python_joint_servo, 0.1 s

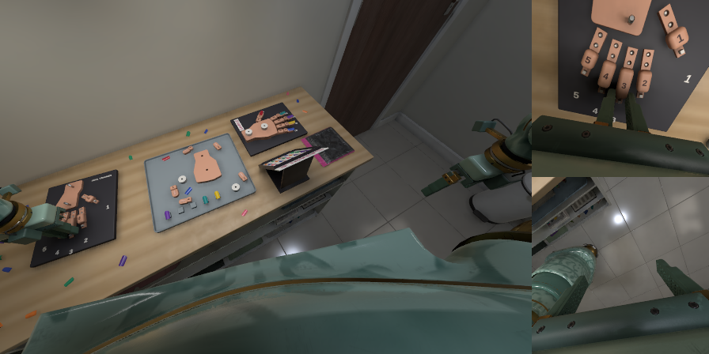R joints -47 56 57 124 115 -123 46, 236 -523 132, 0 0 -100, 0 -100 0, 110. L joints 47 85 -68 99 102 -75 -133, 361 515 32, 0 1 -100, 19 -98 -1, 17. Torso joints 329. Base. Camera 134 -14 548, 48 -10 -87, -21 -98 0
right.servo_j([-0.814, 0.972, 0.995, 2.157, 2.013, -2.146, 0.808])
right.gripper.move(0.110)
left.servo_j([0.823, 1.488, -1.188, 1.725, 1.773, -1.300, -2.325])
left.gripper.move(0.017)
torso.move(0.329)
base.move(0.000, 0.000, 0.000)

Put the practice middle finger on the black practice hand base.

left.servo_j([0.825, 1.490, -1.185, 1.724, 1.785, -1.305, -2.330])
left.gripper.move(0.032)
